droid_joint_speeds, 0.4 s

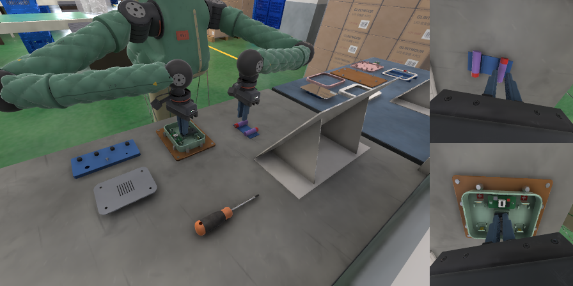R joints 51 72 -55 133 79 -95 -38, 544 -350 42, 0 0 -100, -100 -9 0, 7. L joints 76 18 -81 109 78 -98 -11, 635 -121 52, 0 0 -100, -98 18 0, 17. Torso joints 574. Camera 1042 -679 473, -54 54 -64, 69 72 3

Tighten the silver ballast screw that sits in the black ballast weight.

[-0.09, -0.03, 0.10, 0.00, -0.03, -0.06, 2.08, 1.00, 0.00, 0.00, 0.00, 0.00, 0.00, 0.00, 0.00, 0.84, 0.000]
